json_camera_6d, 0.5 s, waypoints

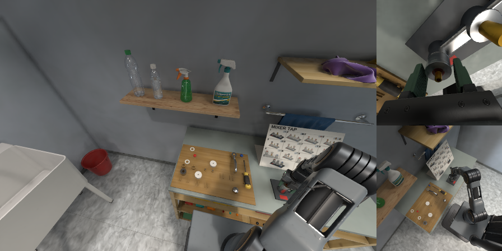R 554 342 707, -1 74 68, 73 47 -50, 49. Base. Camera 808, 0 -74 -68
{"arm": {"position": [0.554, 0.342, 0.707], "rotation": [0.685, -0.489, 0.540, 0.729, 0.465, -0.503], "gripper": 0.049}, "base": [0.000, 0.000, 0.000]}

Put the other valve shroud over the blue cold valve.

{"arm": {"position": [0.539, 0.308, 0.680], "rotation": [0.669, -0.500, 0.550, 0.743, 0.455, -0.491], "gripper": 0.052}, "base": [0.000, 0.000, 0.000]}
